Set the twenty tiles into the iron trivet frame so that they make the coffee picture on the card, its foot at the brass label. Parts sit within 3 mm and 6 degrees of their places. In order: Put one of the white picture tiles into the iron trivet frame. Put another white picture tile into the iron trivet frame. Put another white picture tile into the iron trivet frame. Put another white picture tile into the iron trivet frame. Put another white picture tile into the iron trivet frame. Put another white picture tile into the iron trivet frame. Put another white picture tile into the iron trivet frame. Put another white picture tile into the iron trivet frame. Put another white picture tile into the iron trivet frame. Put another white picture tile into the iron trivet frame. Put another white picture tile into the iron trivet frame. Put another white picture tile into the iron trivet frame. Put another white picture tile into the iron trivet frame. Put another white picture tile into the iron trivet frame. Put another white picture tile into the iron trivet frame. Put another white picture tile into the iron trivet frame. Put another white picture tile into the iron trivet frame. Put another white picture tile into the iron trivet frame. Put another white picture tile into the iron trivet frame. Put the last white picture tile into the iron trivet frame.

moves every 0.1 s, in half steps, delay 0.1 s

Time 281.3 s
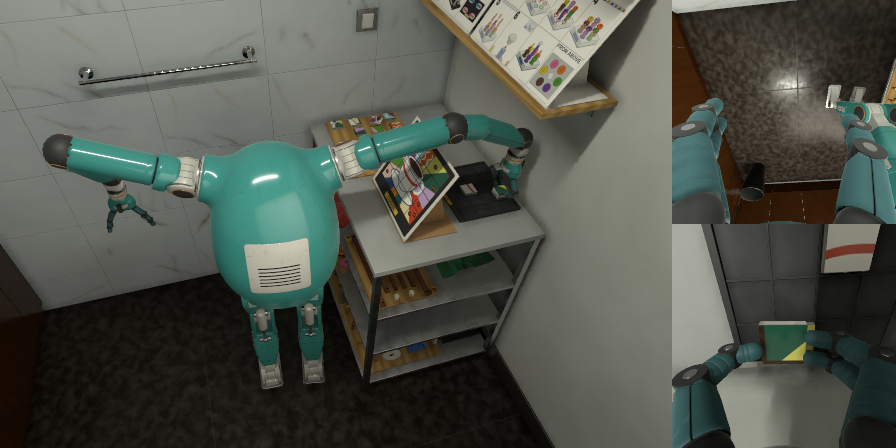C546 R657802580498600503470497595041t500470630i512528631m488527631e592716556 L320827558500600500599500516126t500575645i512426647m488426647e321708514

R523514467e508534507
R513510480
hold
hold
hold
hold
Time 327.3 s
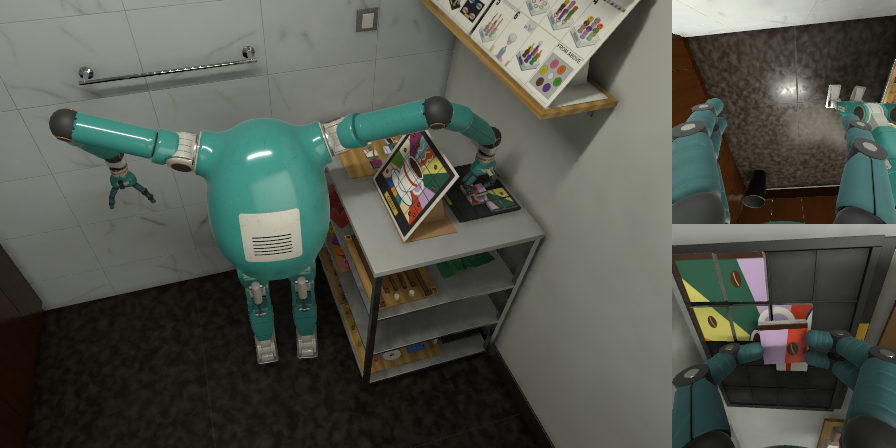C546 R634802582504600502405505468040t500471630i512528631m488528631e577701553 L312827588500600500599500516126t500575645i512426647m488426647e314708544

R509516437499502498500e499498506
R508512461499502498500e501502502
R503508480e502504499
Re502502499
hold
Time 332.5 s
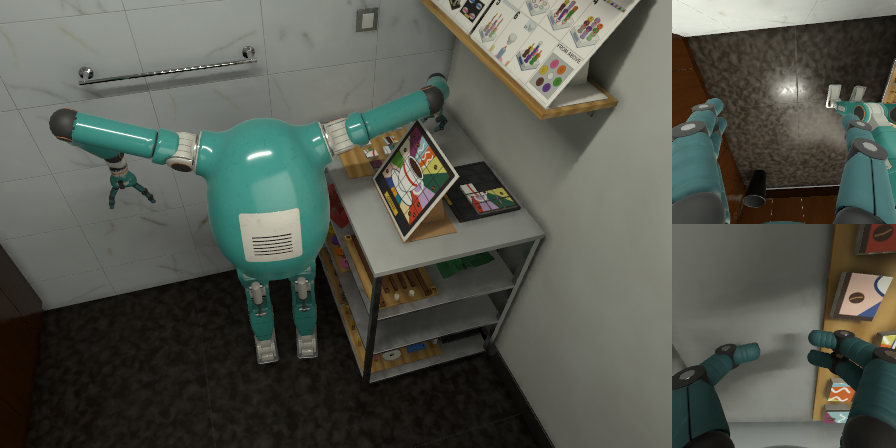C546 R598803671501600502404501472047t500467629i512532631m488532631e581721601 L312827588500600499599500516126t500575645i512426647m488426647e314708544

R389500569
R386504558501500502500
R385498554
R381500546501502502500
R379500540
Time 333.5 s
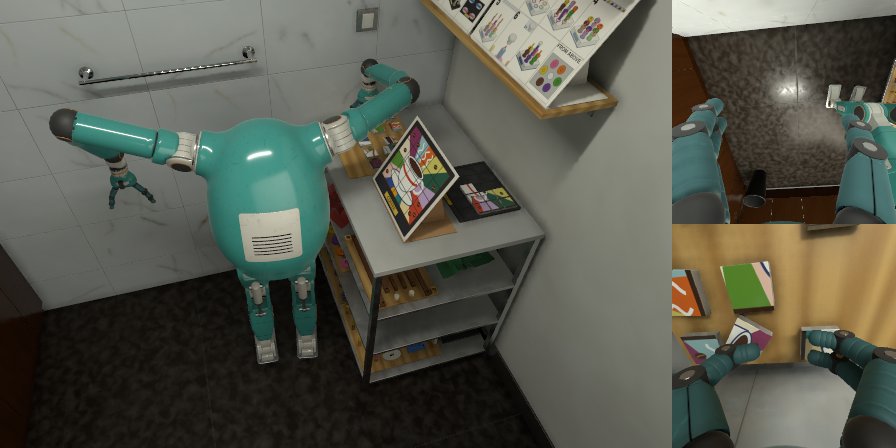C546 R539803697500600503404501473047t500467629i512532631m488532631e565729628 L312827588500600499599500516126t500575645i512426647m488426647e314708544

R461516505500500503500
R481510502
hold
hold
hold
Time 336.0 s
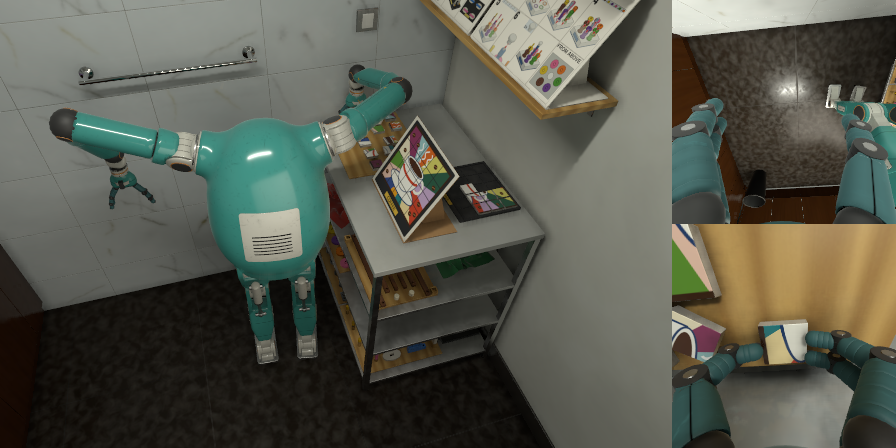C546 R526810699500600504404501473041t500470629i512529630m488529630e561732633 L312827588500600499599500516126t500575645i512426647m488426647e314708544

R520462490500490500500t500504499i500496499m500496499
R541466481500476500500
R565478470498462501500t500506498i500495499m500495499
R585488457498448501500
R600496446498438501500
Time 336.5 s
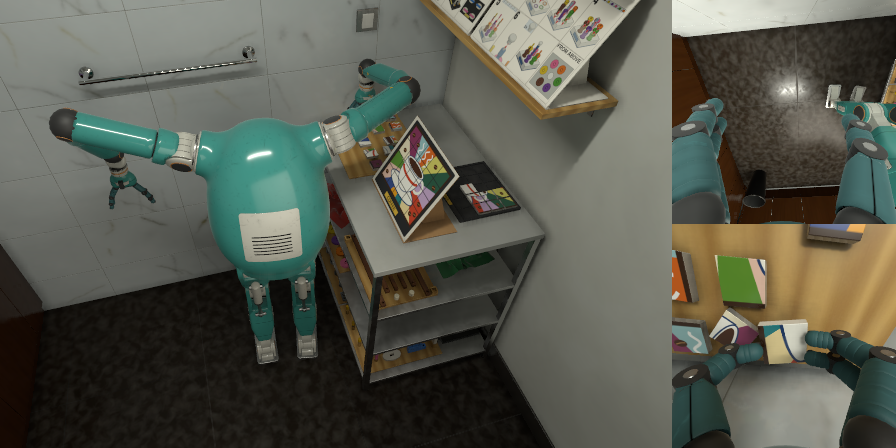C546 R537802694498600503412500453041t500470630i512528630m488528631e566727627 L312827588500600500599500516126t500575645i512426647m488426647e314708544

R606498438497430500500t500508497i500494498m500494498
R605500434497428500500
R603500428500428500500t500509497i500493498m500493498
R600500423500428500500
R596500418497428500500t500510496i500492497m500492497
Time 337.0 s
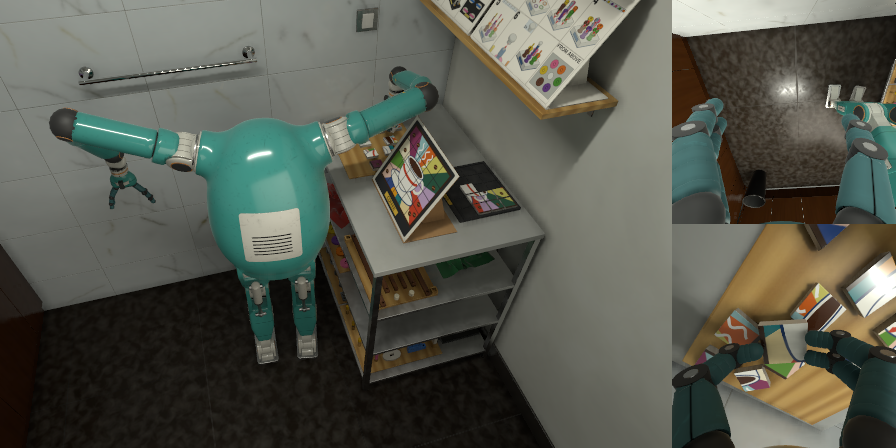C546 R565802676495600500458498409041t500471630i512528631m488528631e578722608 L312827588500600500599500516126t500575645i512426647m488426647e314708544

R594500415497428500500
R588500411497428500500t500511496i500491497m500490497
R583500405499428498500
R578500402499428498500
R574498397499428498500
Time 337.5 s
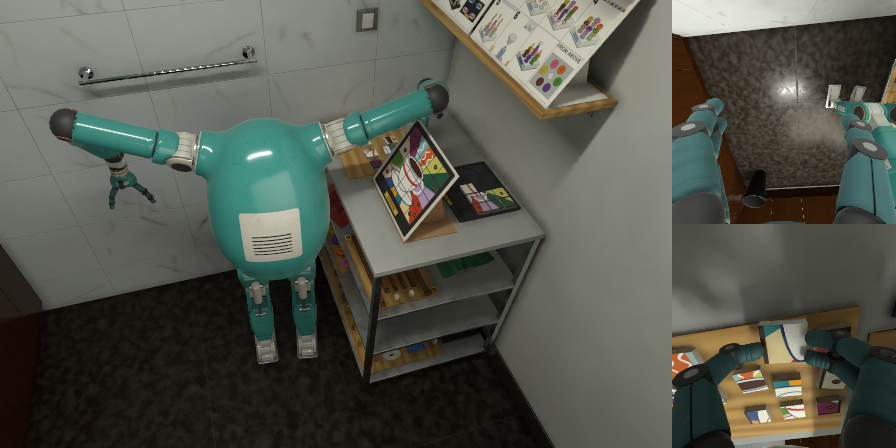C546 R589802652496600496523497403040t500470630i512528631m488528631e582712589 L312827588500600500599500516126t500575645i512426647m488426647e314708544

R568498395499426498500e495464435
R561500392499428498500e493470435
R557500388500426500500
R553500386497428500500
R549498384499428498500
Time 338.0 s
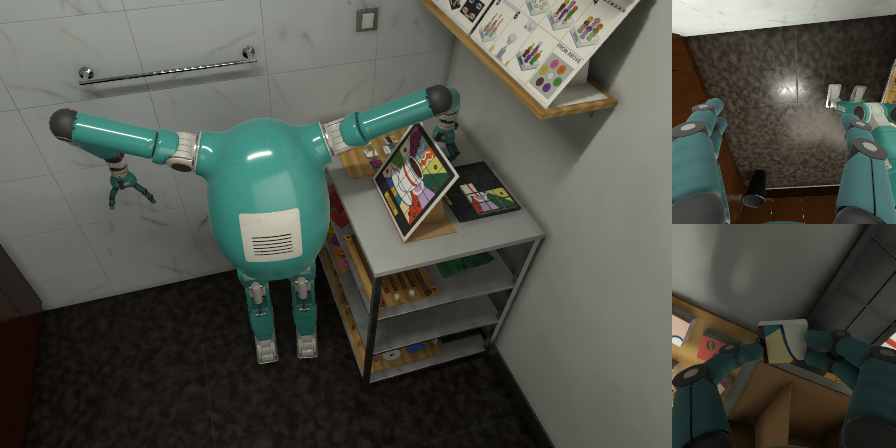C546 R607802623499600494579497439040t500470630i512528631m488528631e580703572 L312827588500600499599500516126t500575645i512426647m488426647e314708544

R541500383499428498500e482482428
R535498379500428500500
R533498379500428500500
R525504385499432498500e475486441
R517512401499442498500e480484465
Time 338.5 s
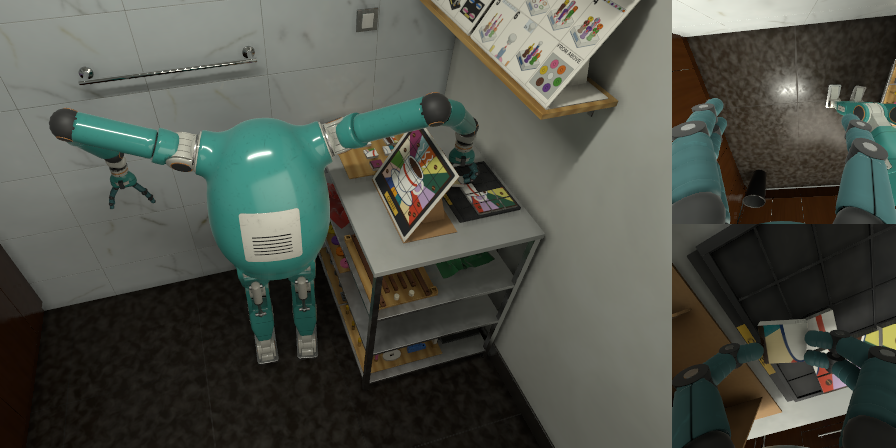C546 R618802591503600496600497500040t500470630i512528631m488528631e575698552 L312827588500600500599500516126t500575645i512426647m488426647e314708544

R513514422500458500500e488494474
R511514449500474500500e494502482
R506510472500486500500e496500495
R501504489
hold
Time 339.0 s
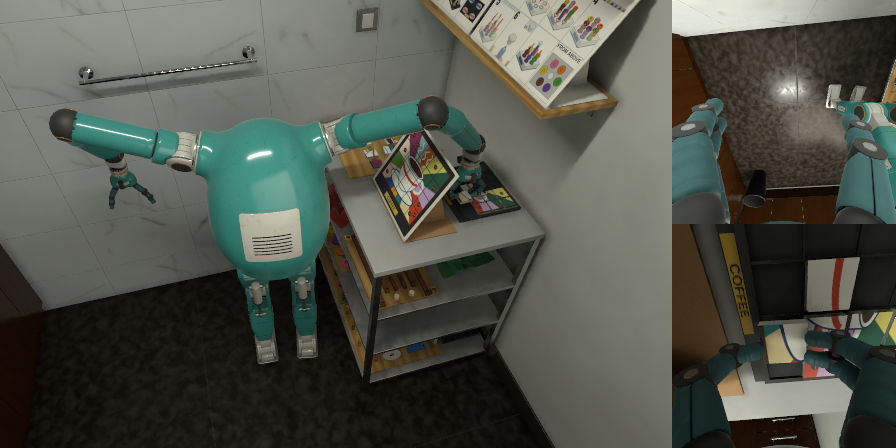C546 R620805575503600498596497529040t500470630i512528631m488528631e572696546 L312827588500600499599500516126t500575645i512426647m488426647e314708544

R498500501
hold
R501500502500498500500
hold
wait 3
R499510498502502499500
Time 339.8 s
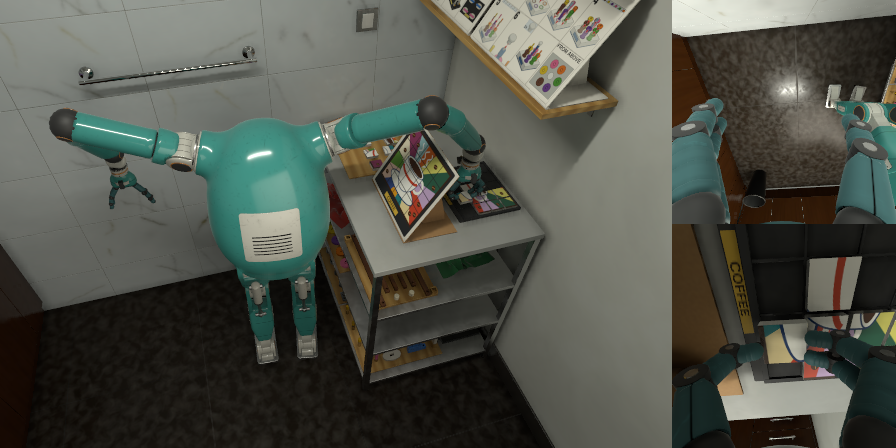C546 R620805575503600498596497529040t500470630i512528631m488528631e572696546 L312827588500600500599500516126t500575645i512426647m488426647e314708544

R499518498500504497500
R499520498
R499514498
R498510501
R497506500
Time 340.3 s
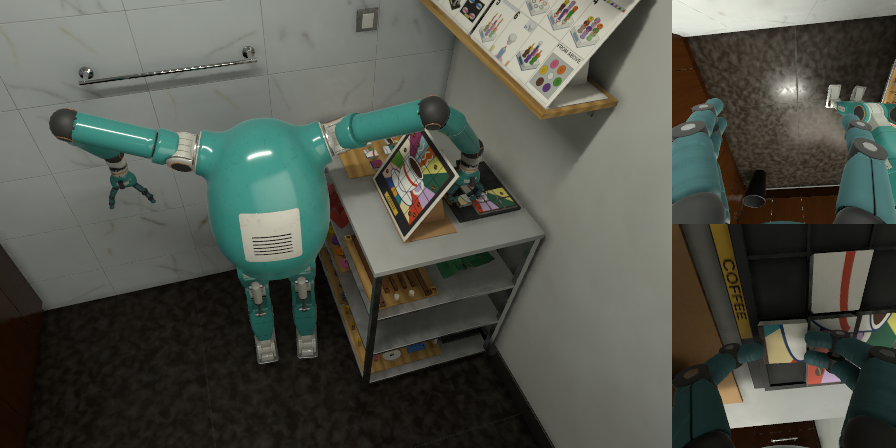C546 R620809575505600498596496528040t500470630i512528631m488528631e573697547 L312827588500600499599500516126t500575645i512426647m488426647e314708544

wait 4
R499500498
hold
hold
Rt500506497i500495498m500495498
R499498498t500499500i500499500m500499500
Rt500498500i500501500m500501500
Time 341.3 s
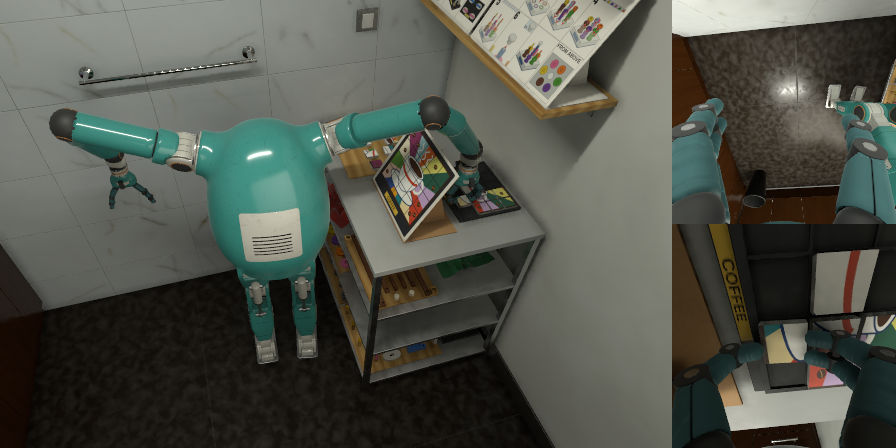C546 R620810575505600498596496528040t500471630i512528631m488528631e573697547 L312827588500600499599500516126t500575645i512426647m488426647e314708544

Rt500497500i500503500m500503500
Rt500496500i500504500m500504500
Ri500502500
Rt500499500m500501500
hold
R500494500t500501499m500500499
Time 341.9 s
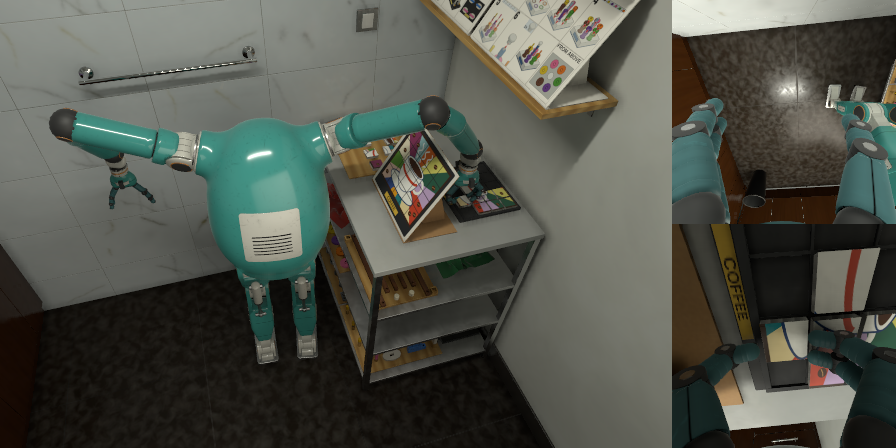C546 R620810575505600498596496528048t500467630i512531631m488532631e573697547 L312827588500600499599500516126t500575645i512426647m488426647e314708544

R500484500
R502476509
R506470524
R514474547
R519482574501498502500
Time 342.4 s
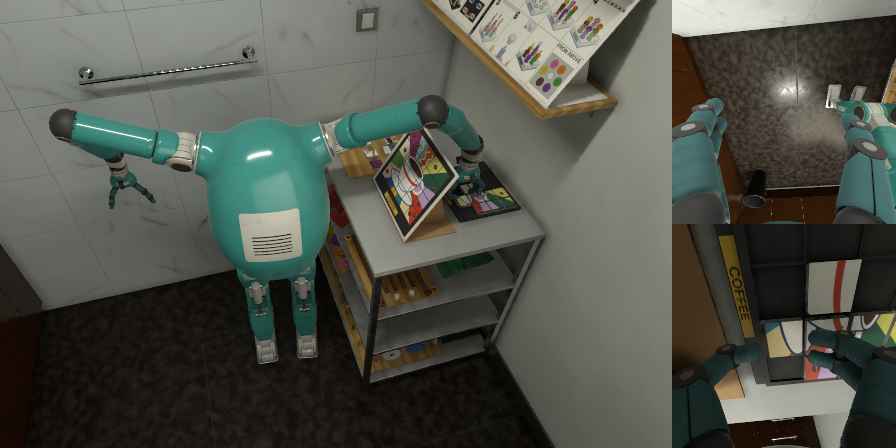C546 R620806576505600498596496528047t500468629i512531631m488532631e572695547 L312827588500600500599500516126t500575645i512426647m488426647e314708544

R522492597500498503500
R519498617500498503500
R512500627
R503500632501498502500
R489500630
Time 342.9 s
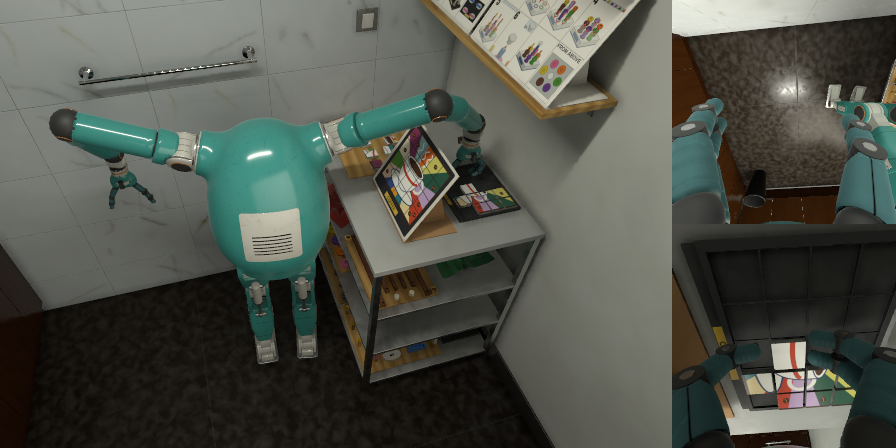C546 R625802604503600498596498529047t500468629i512531631m488532631e579700563 L312827588500600499599500516126t500575645i512426647m488426647e314708544

R475502628501498502500
R459502623501496502500
R443500615
R426500608500498500500
R411500597501498502500
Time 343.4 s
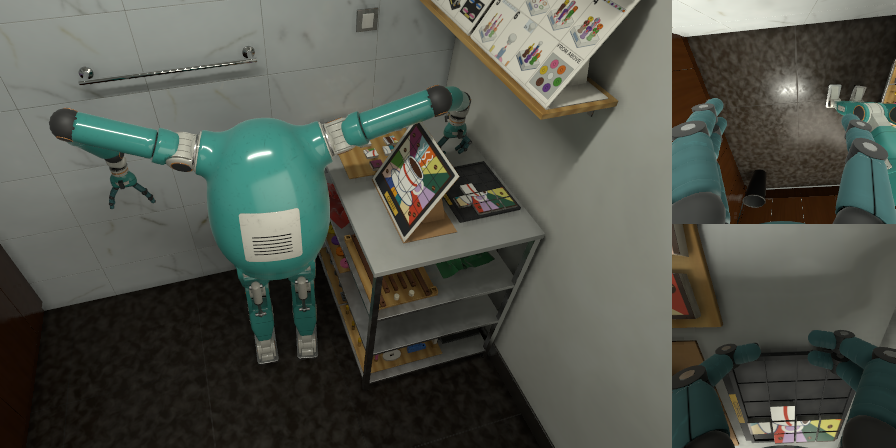C546 R616803638502600498595499532047t500468629i512531631m488532631e583709581 L312827588500600499599500516126t500575645i512426647m488426647e314708544

R398500584501496502500
R388500571
R383500558500498503500
R378500549
R385504538501498502500
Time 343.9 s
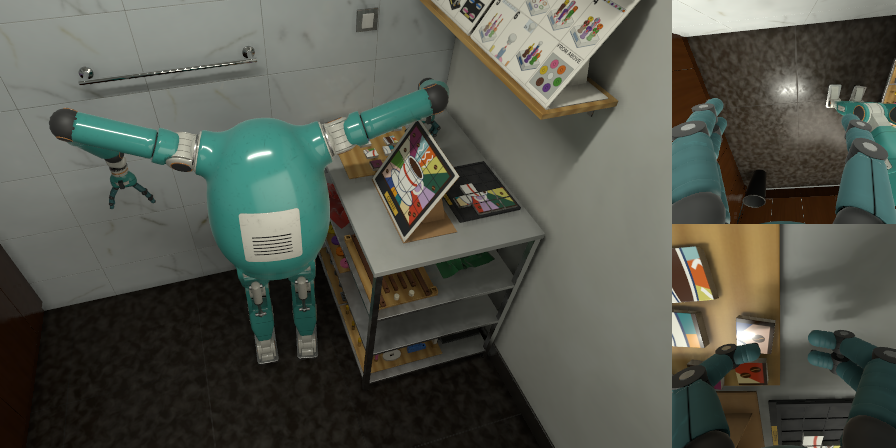C546 R588803659501600498594500534047t500468629i512531631m488532631e582714592 L312827588500600499599500516126t500575645i512426647m488426647e314708544

R397512527501498502500
R421518518500498503500e492508529
R446520512
R469512506
hold
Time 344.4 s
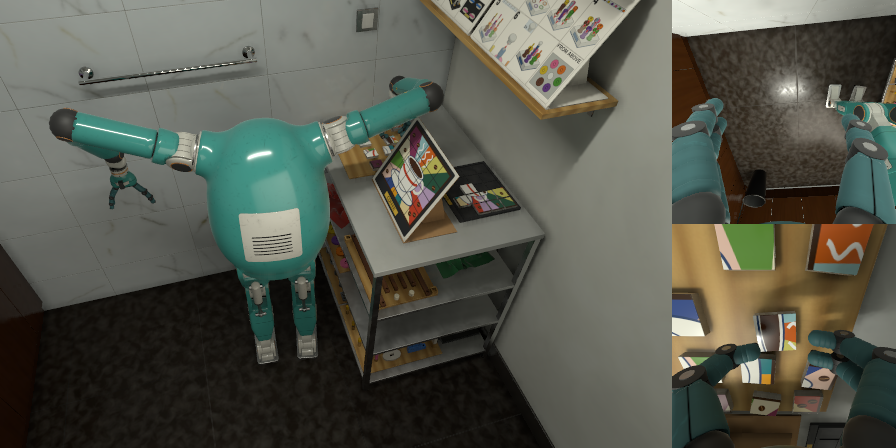C546 R565805666500600498593500535047t500468629i512531631m488532631e580717600 L312827588500600499599500516126t500575645i512426647m488426647e314708544

hold
R500500500
hold
hold
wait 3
R502512499
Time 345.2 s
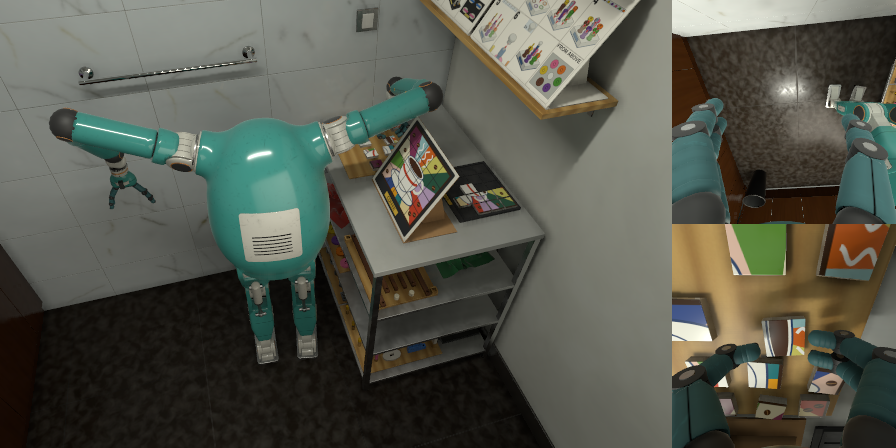C546 R562806666500600498593501536047t500468629i512531631m488532631e580717601 L312827588500600500599500516126t500575645i512426647m488426647e314708544

R502522499501500502500
R502522499
R501514502
hold
R500502500
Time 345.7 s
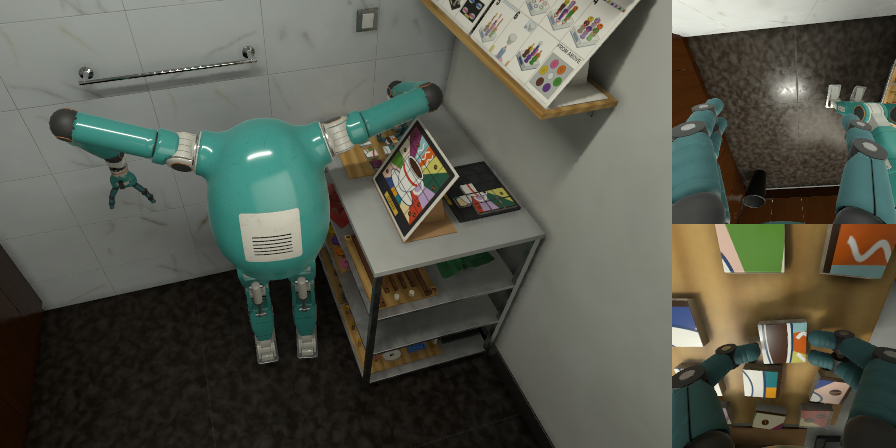C546 R563810666499600499593501535047t500468629i512531631m488532631e580719602 L312827588500600500599500516126t500575645i512426647m488426647e314708544

hold
hold
Rt500507500i500491500m500492500
Rt500511500i500489500m500489500
Rt500504500i500495499m500493500
Rt500503498i500498498m500500499
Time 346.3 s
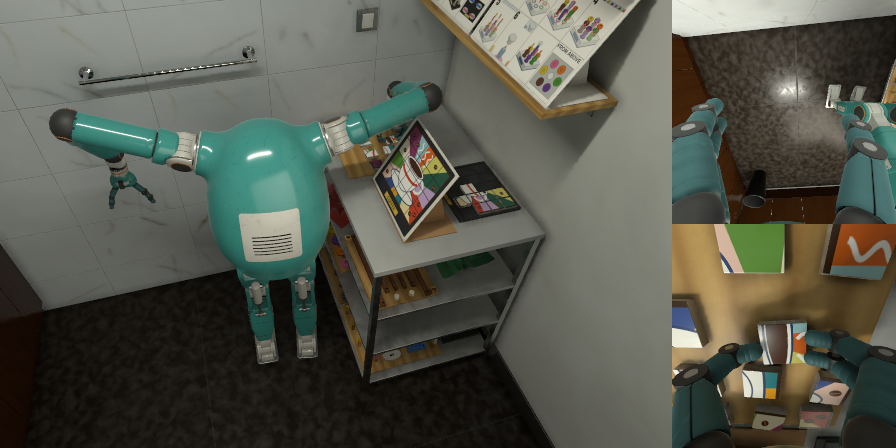C546 R563810666499600499593501535040t500470631i512527632m488528631e580719602 L312827588500600500599500516126t500575645i512426647m488426647e314708544

Rt500505497i500498498m500499498
hold
hold
Ri500497499
R500494500
R500480500t500506497i500496499m500497499
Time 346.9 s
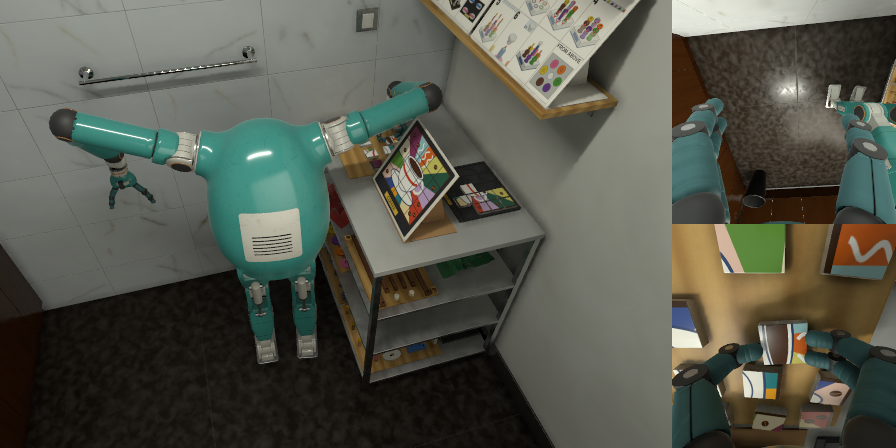C546 R562811666499600499593501536041t500470630i512528630m488528630e580719602 L312827588500600499599500516126t500575645i512426647m488426647e314708544

R508468497
R520464487t500507497i500494498m500495499
R538468473
R557476459t500508497i500493498m500494498
R574488445498502501500
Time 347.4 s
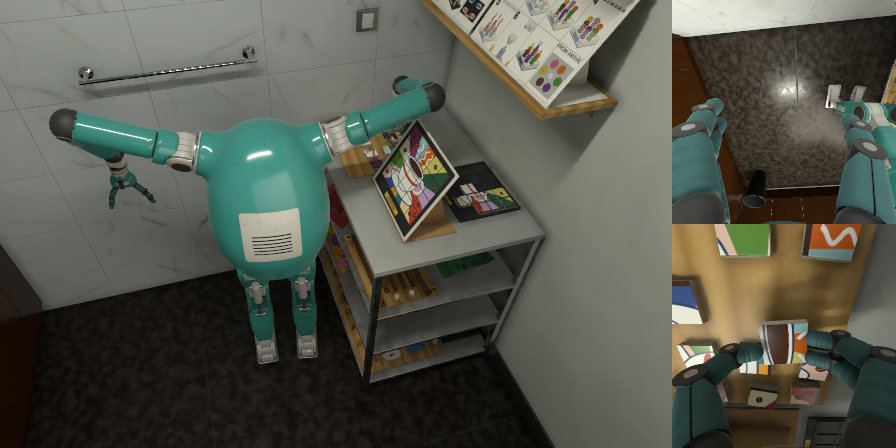C546 R568803662499600499593501536041t500471629i512529631m488529631e581715596 L312827588500600500599500516126t500575645i512426647m488426647e314708544

R588496434t500509497i500492498m500493498
R596498425500502503500
R597498423500502503500t500510496i500491497m500492498
R596500421498502501500
R593500421498504501500t500511495m500491497
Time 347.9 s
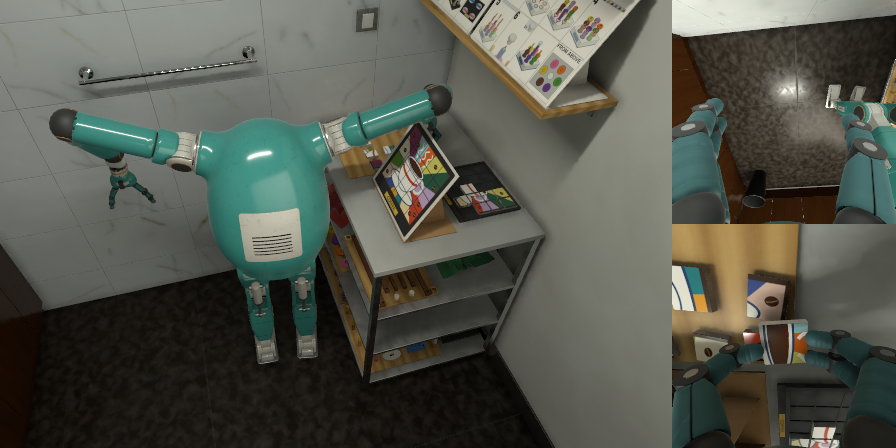C546 R593802643497600498594504534041t500471630i512528631m488529631e582708581 L312827588500600500599500516126t500575645i512426647m488426647e314708544

R592500419e499492463
R592500416498502501500e500498467
R591500415498502501500
R588500411498502501500
R585500411498502501500
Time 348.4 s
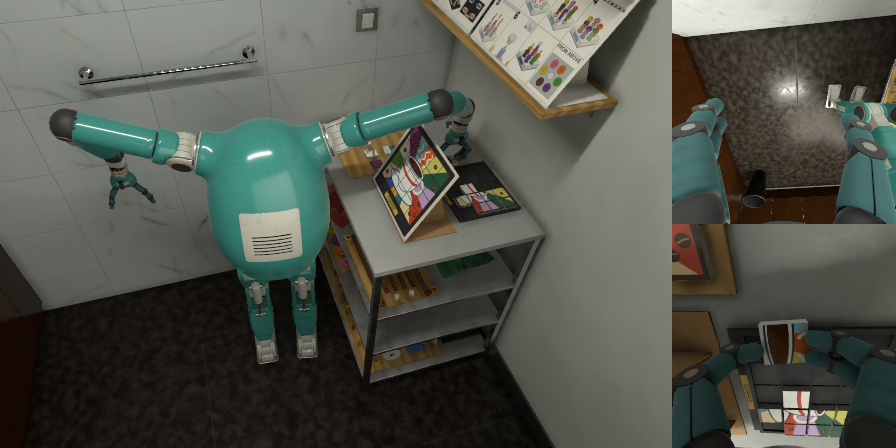C546 R618802621495600497595506531041t500471630i512529631m488529631e582706571 L312827588500600499599500516126t500575645i512426647m488426647e314708544

R585500411498502501500
R579504416498502501500
R566512426498500501500
R550516444498500501500
R532514463e509524508
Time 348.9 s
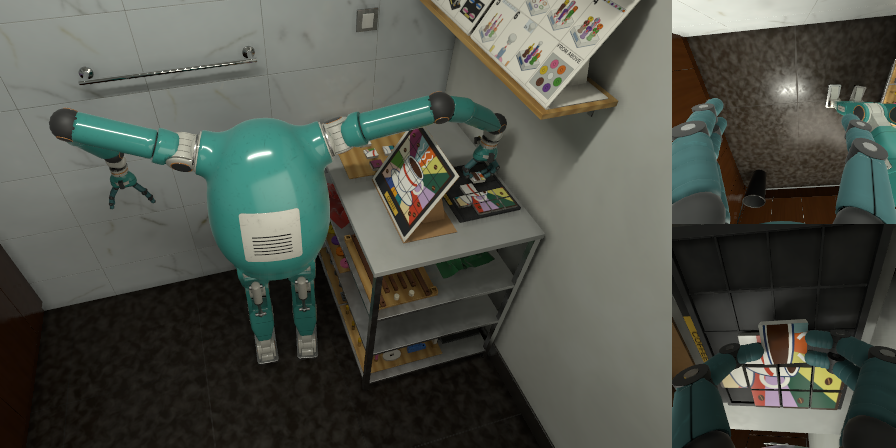C546 R638803599492600497595508529041t500471630i512529631m488529631e583709572 L312827588500600500599500516126t500575645i512426647m488426647e314708544

R518510478e508522494
Re504512492
R502502496
hold
hold
hold
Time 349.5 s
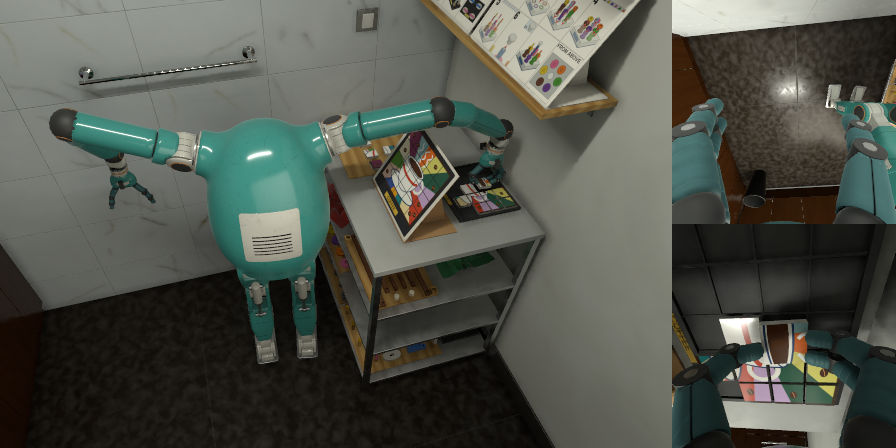C546 R642805595492600497595508529041t500471630i512529631m488529631e584713572 L312827588500600499599500516126t500575645i512426647m488426647e314708544

hold
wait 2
Re503506490
Re502510483
Re502510483
Re502512483
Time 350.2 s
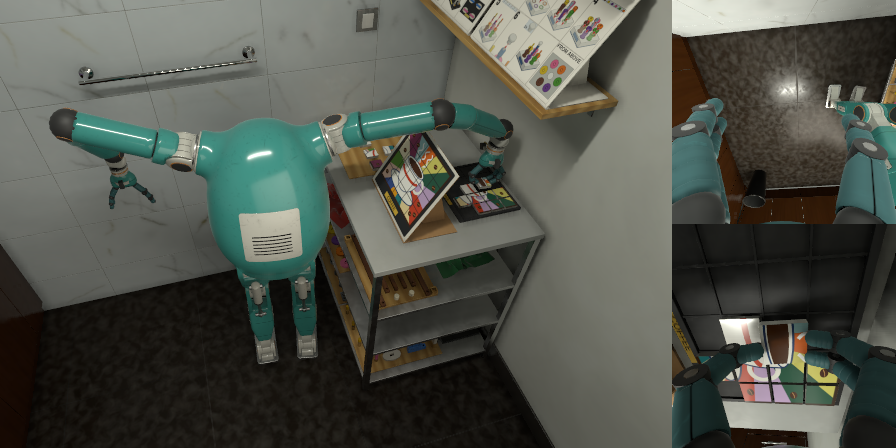C546 R642805595492600497595508530041t500471630i512529631m488529631e585714571 L312827588500600499599500516126t500575645i512426647m488426647e314708544

Re503514480
R500506500503502500500e502522473
R502516499504502499500e501532466
R500520497e501540466
R500518500e498544471
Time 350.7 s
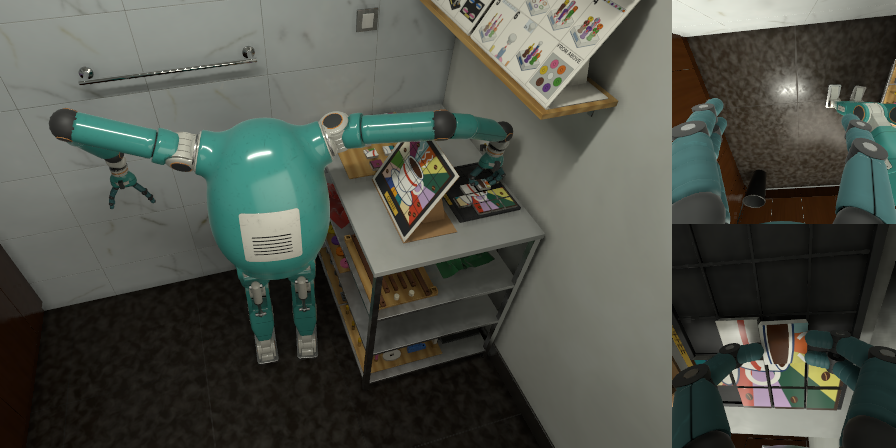C546 R642807595493600499595507529041t500471630i512529631m488529631e585719564 L312827588500600500599500516126t500575645i512426647m488426647e314708544

R500512500e499534483
R501506502e499520493
Re499504498
R500504500500502500500
hold
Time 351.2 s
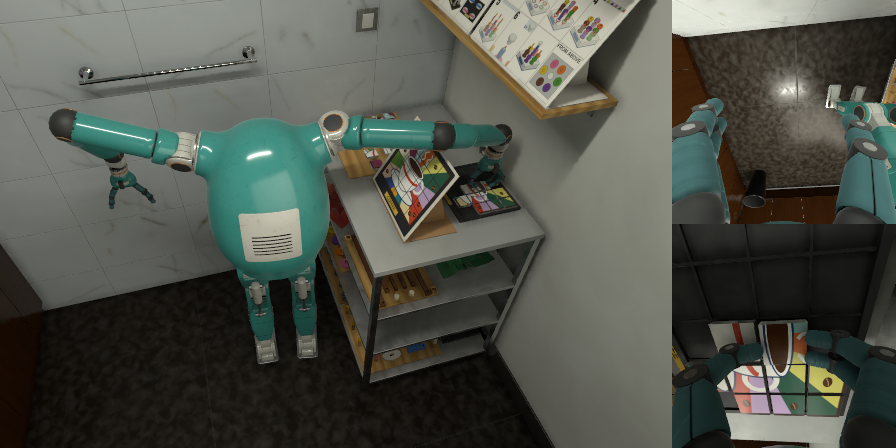C546 R642809596493600498596507529041t500471630i512528631m488528630e585727560 L312827588500600500599500516126t500575645i512426647m488426647e314708544

hold
R500500500
R501500502
R500500503
hold
R498500501
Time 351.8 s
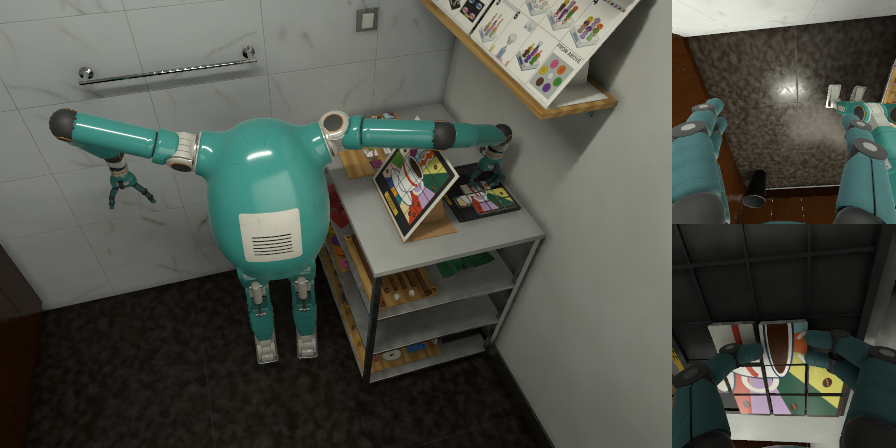C546 R642810596493600498596507528041t500471630i512528631m488528630e585726561 L312827588500600499599500516126t500575645i512426647m488426647e314708544

R500502500
hold
hold
Rt500509496i500493498m500494498
Rt500503499i500498500m500498500
R498500501t500499500i500501500m500501500
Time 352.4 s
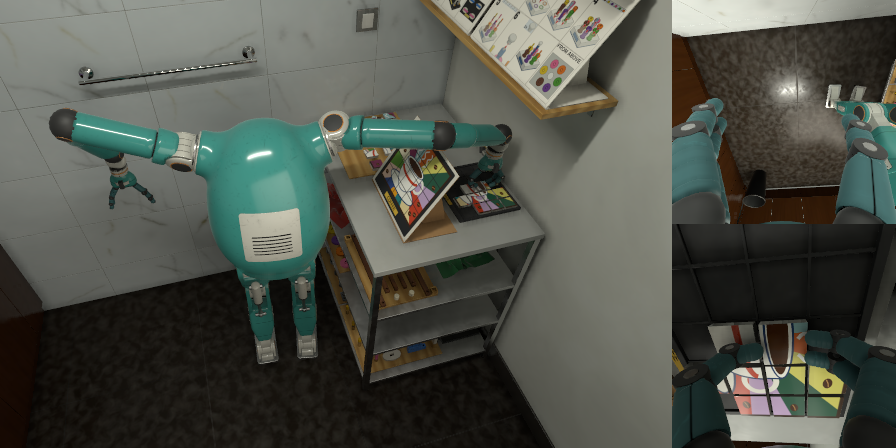C546 R642810596493600499596507528041t500471630i512528631m488528630e585726561 L312827588500600500599500516126t500575645i512426647m488426647e314708544

Rt500498500i500502500m500502500
Rt500496500i500504500m500503500
Rt500497500i500503500
hold
hold
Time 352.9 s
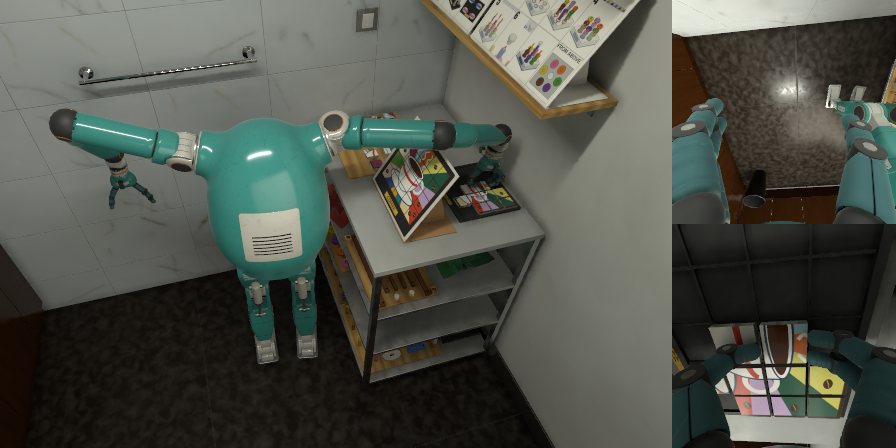C546 R642810596493600499596507528047t500467630i512532631m488531631e585726561 L312827588500600500599500516126t500575645i512426647m488426647e314708544

R502498499
R500488500
R500478503
R493474513500504500500
R482472529500510500500i500500499
R471478550500522500500
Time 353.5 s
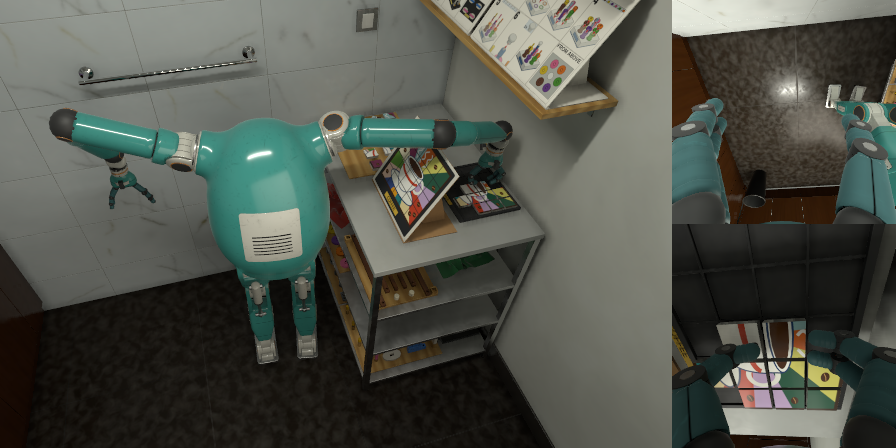C546 R641806597493600499596507527047t500467630i512532631m488531631e585724560 L312827588500600500599500516126t500575645i512426647m488426647e314708544

R460486569499532498500e499484508
R446494587500540497500
R437498599502546499500
R433500603500550500500
R431498604499550498500e501486550
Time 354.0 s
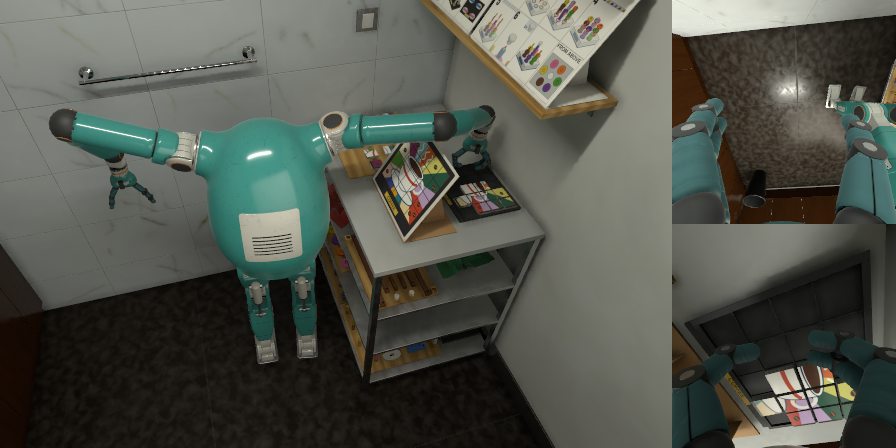C546 R629802617495600500600505496047t500467630i512532630m488531631e585719564 L312827588500600499599500516126t500575645i512426647m488426647e314708544

R430498602499550498500e498484557
R428500603500550500500
R426500600500550500500
R425500599499550498500
R425500599499550498500
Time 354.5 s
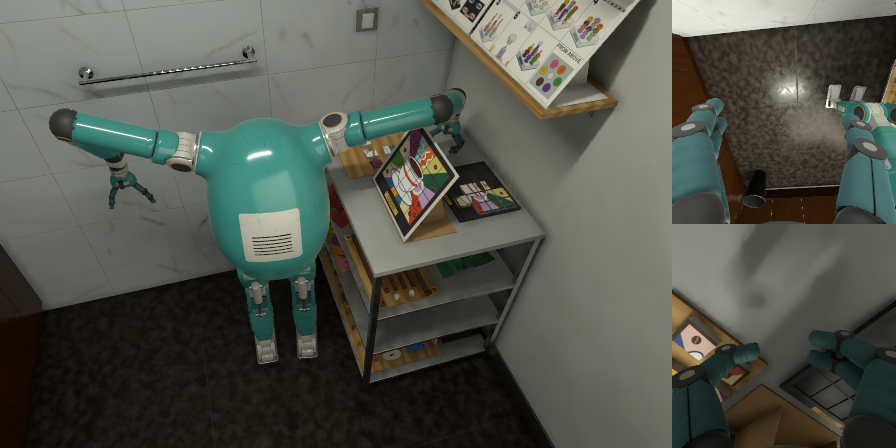C546 R610802644497600500588503452047t500467630i512532630m488531631e584714581 L312827588500600500599500516126t500575645i512426647m488426647e314708544

R423500597500550500500
R422500596500550500500
R421500594499550498500
R421500594499550498500e462498588
R420500592500550500500e456496590
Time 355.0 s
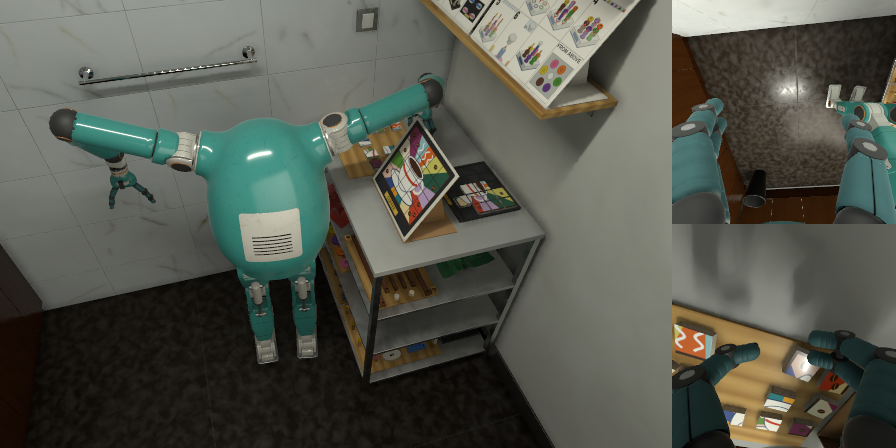C546 R591802668499600500560500420047t500467630i512532630m488531631e579714603 L312827588500600499599500516126t500575645i512426647m488426647e314708544

R427506582500544500500
R439516565500534500500
R457518546500522500500
R474516528500514500500
R488510514
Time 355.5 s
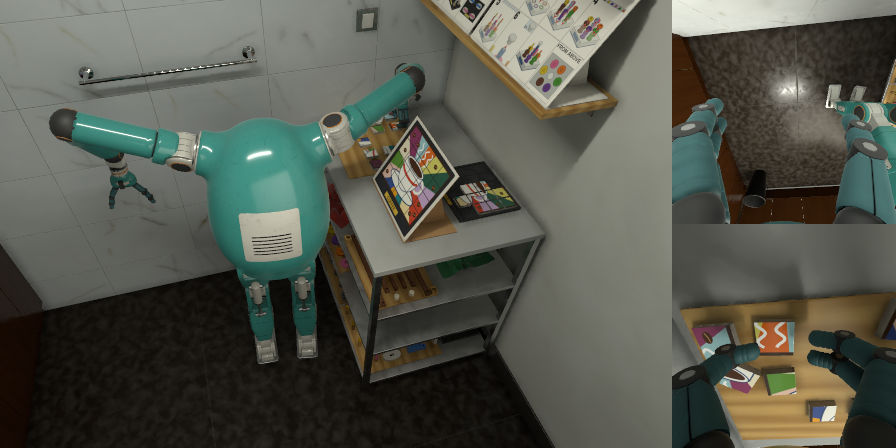C546 R571805690500600499524499403047t500467630i512532630m488531631e567715622 L312827588500600499599500516126t500575645i512426647m488426647e314708544

hold
hold
hold
hold
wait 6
R502510499
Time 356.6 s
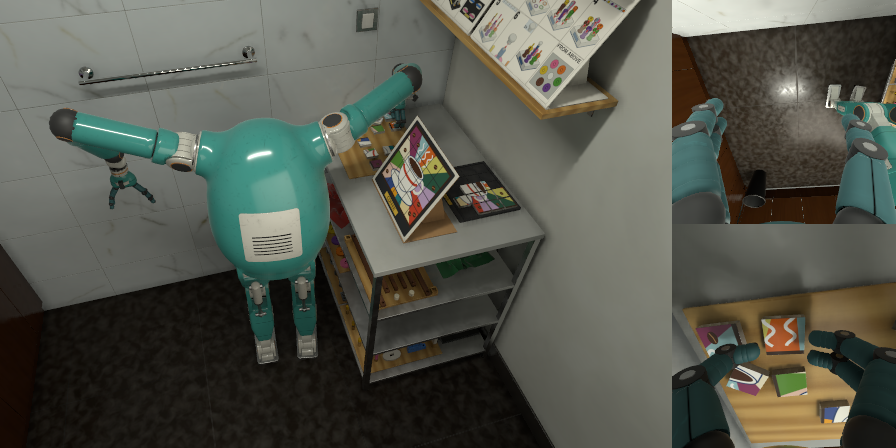C546 R569806691500600499521499402047t500467630i512532630m488531631e566716624 L312827588500600499599500516126t500575645i512426647m488426647e314708544

R503522498
R503522500
R501516502
R500508500
R499504498
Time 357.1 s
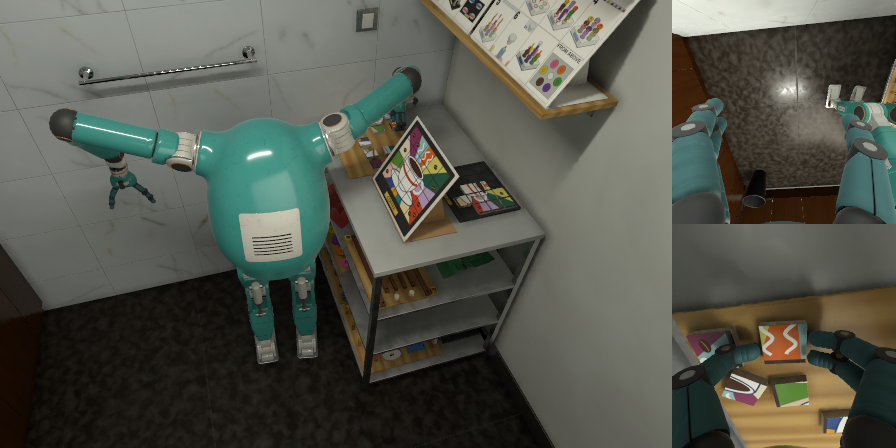C546 R570810691500600499521499402047t500467630i512532630m488531631e566718625 L312827588500600499599500516126t500575645i512426647m488426647e314708544

hold
R500500500
Rt500503500i500496500m500496500
Rt500511500i500489500m500489500
Rt500501500i500499500m500498500
Rt500503498i500498499m500497499
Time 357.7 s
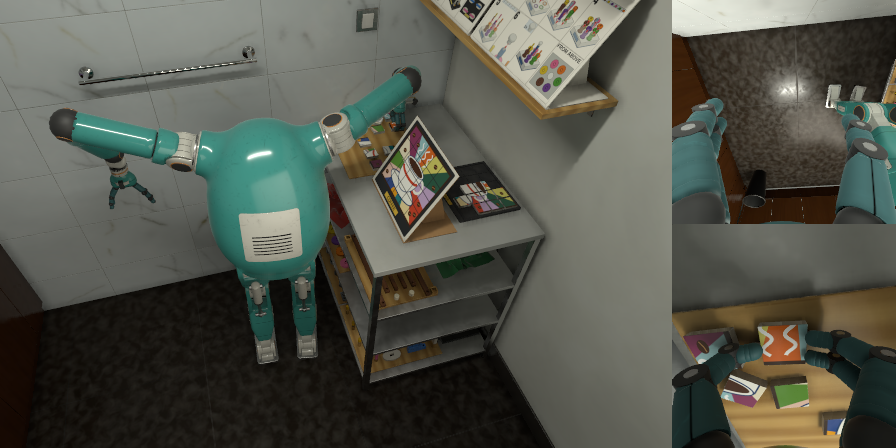C546 R570810691500600499521499402041t500470631i512528631m488528631e566718625 L312827588500600500599500516126t500575645i512426647m488426647e314708544

Rt500505497i500497498m500496498
Rt500505498i500497499
R500498500i500497500
R500486500
R502474499t500506498i500496499
R511466491
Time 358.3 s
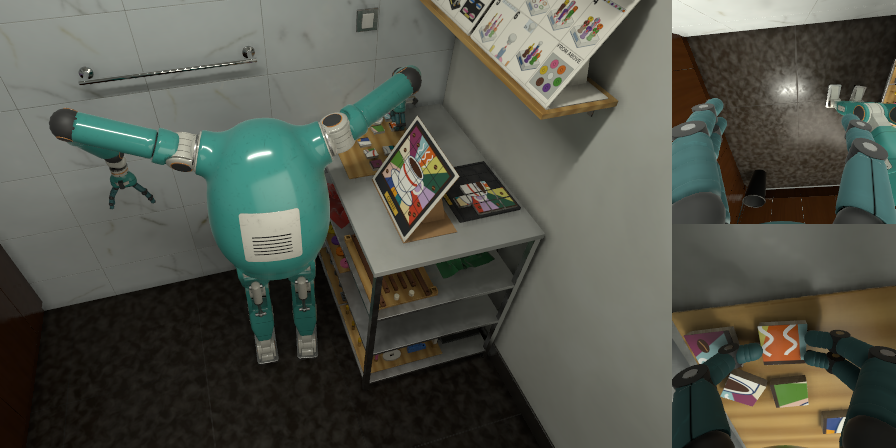C546 R570809691500600499521499402041t500470630i512528631m488528631e566718625 L312827588500600499599500516126t500575645i512426647m488426647e314708544

R521464481t500507498i500495499m500494499
R537472466
R550482454502502499500t500508497i500494498m500493498
R566492439502510499500
R573498431501522502500
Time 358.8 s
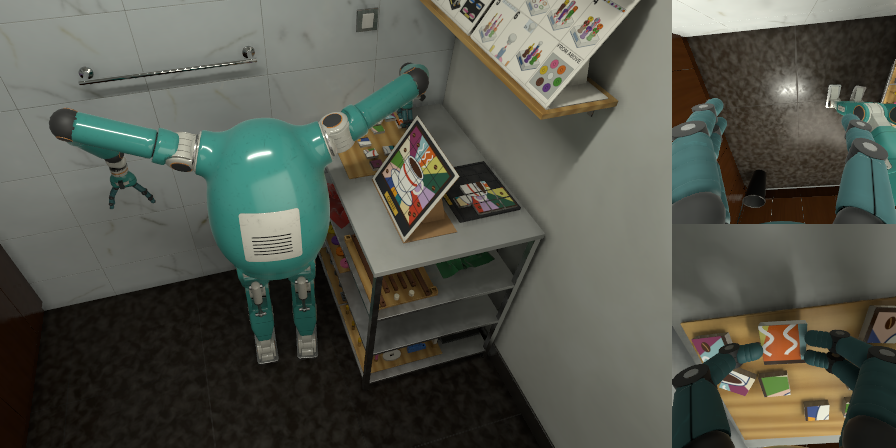C546 R577802684500600499521499402040t500470630i512528631m488528631e572714616 L312827588500600500599500516126t500575645i512426647m488426647e314708544

R576500428501540502500t500509496i500492497m500492497
R575500427500558500500
R574500425500574500500t500511496i500491497m500491497
R574500425502586499500
R574500425502592499500
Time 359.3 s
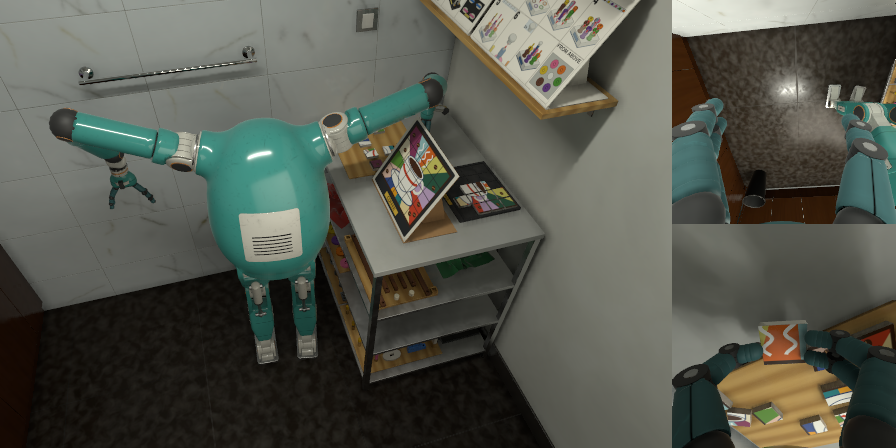C546 R597802665500600500477500403040t500470630i512528631m488528631e580714598 L312827588500600500599500516126t500575645i512426647m488426647e314708544

R571500425502592499500
R571500422502592499500
R570498423500590497500
R570498421499592498500
R568500422500592500500e504504466
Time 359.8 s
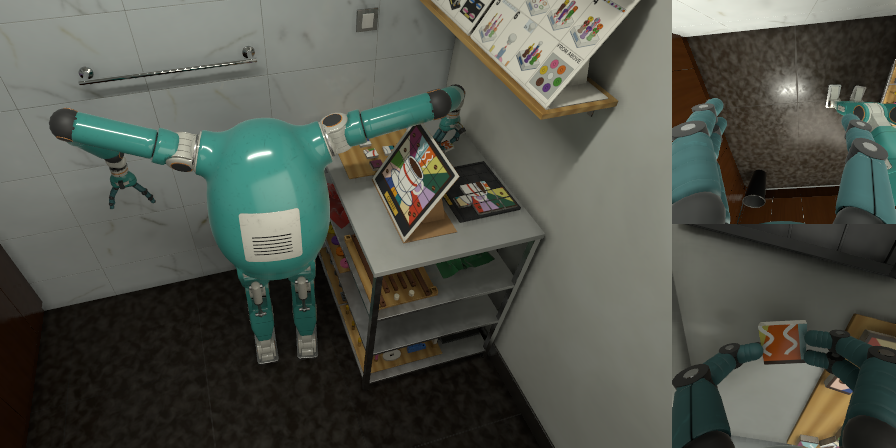C546 R617802645503600500411503454040t500470630i512528631m488528631e584714583 L312827588500600500599500516126t500575645i512426647m488426647e314708544

R567500420500592497500
R566500421500592497500
R566500419499592498500
R566500419499592498500e499494508
R565500417499592498500e497492522
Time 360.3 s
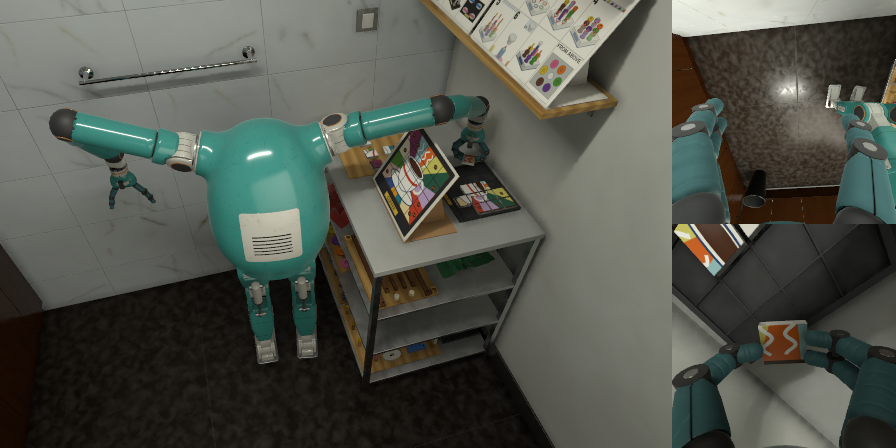C546 R636802623504600497408505538040t500470630i512528631m488528631e584714577 L312827588500600500599500516126t500575645i512426647m488426647e314708544

R563500418498588497500e500502536
R555506427498576497500e502516542
R546514439499562498500
R533516457500542500500
R520514474502526499500
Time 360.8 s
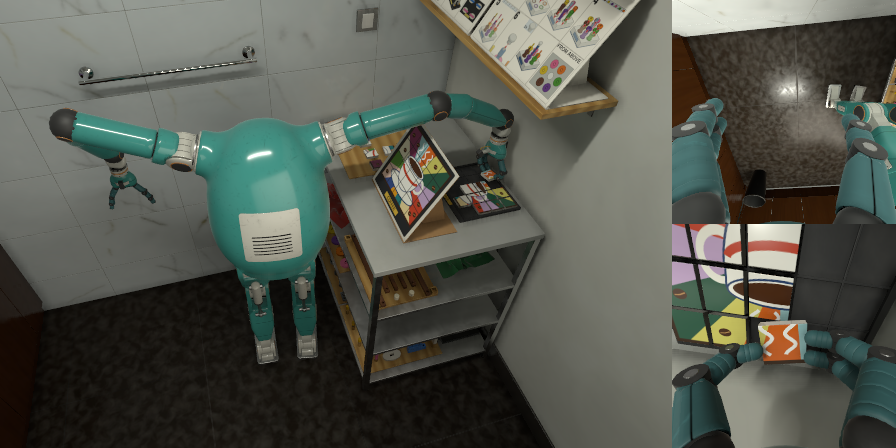C546 R651803603502600492460508591040t500470630i512528631m488528631e584717586 L312827588500600499599500516126t500575645i512426647m488426647e314708544

R510510487
hold
hold
hold
hold
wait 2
